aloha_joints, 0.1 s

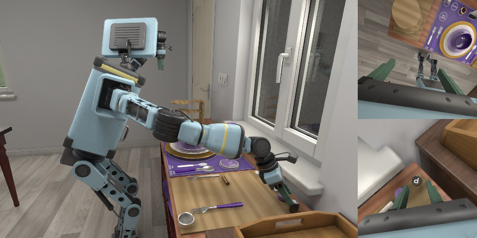R joints 98 66 -86 55 -110 45 37, 601 -701 67, 46 -35 -82, -61 -80 0, 44. L joints 159 50 -86 107 131 -115 68, 355 246 470, 0 0 -100, 0 -100 0, 110. Torso joints 413. Base. Camera 79 -1151 524, 27 92 -29, 96 -28 -1
[2.783, 0.873, -1.496, 1.871, 2.289, -2.006, 1.185, 1.00, 1.707, 1.144, -1.509, 0.957, -1.912, 0.777, 0.651, 0.40, 0.413, 0.000, 0.000, 0.000]

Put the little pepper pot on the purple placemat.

[2.784, 0.873, -1.496, 1.871, 2.289, -2.006, 1.185, 1.00, 1.676, 1.069, -1.497, 0.815, -1.861, 0.732, 0.569, 0.40, 0.413, 0.000, 0.000, 0.000]
